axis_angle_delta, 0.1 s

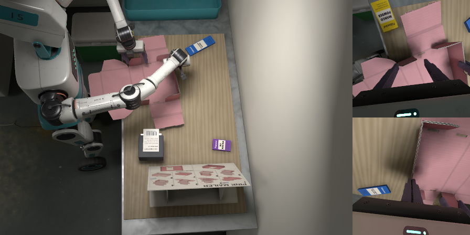R 599 20 79, 0 31 -95, -100 0 0, 2. L 416 97 79, 14 0 -99, 97 -22 14, 89. Base. Camera 380 -797 1616, 11 33 -94, 98 -20 4

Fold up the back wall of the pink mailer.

right position: 0.0 0.0 -1.8; rotation: -0.72 -0.08 0.69 0.2; gripper: 0.0
left position: 2.7 0.4 1.7; rotation: -0.16 -0.74 0.66 6.1; gripper: 8.9
base: 0.0 0.0 0.0
